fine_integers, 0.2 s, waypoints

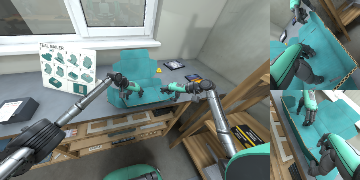R 481 -308 821, 14 16 -98, 73 65 21, 29, tips 16 17 107, 16 77 107, 6 44 75, -10 40 66, -21 39 60. L 536 -104 797, 11 0 -99, -8 100 -1, 71, tips 14 -3 124, 20 -88 125, 4 -90 125, -12 -90 122, -27 -90 109. Base. Head -12 36. Camera 154 -18 1262, 68 -16 -71, -20 -98 3
48119,-30789,82136,12415,27972,3084,2886,1586,1658,10666,1609,7730,10737,616,4358,7480,-970,4021,6592,-2070,3932,5974,53611,-10373,79718,-1191,30265,-90,7109,1397,-291,12428,2018,-8841,12506,404,-8960,12524,-1223,-9022,12168,-2746,-8967,10904,0,0,0,-2019,6335

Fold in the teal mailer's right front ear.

51281,-27865,82099,12426,27932,3066,2828,1567,1647,10635,1534,7739,10739,617,4360,7491,-974,4025,6560,-2040,3934,5979,53656,-10187,78681,-1168,30320,-108,6944,1529,-441,12417,2083,-8958,12501,400,-8971,12523,-1227,-9004,12168,-2784,-9171,10901,-6,2,-1,-2010,6339
